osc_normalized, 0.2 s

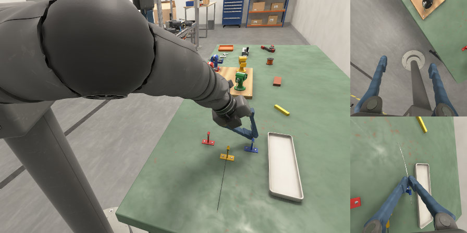R 713 -79 44, 62 12 -77, 77 -29 58, 0. L 407 330 281, 0 0 -100, 28 -96 0, 124. Camera 446 -538 449, 4 83 -55, 99 -9 -7

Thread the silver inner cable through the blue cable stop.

[0.000, 0.000, 0.000, 0.000, 0.000, 0.000, 0.55, 0.000, 0.000, 0.000, 0.000, 0.000, 0.000, -1.00]
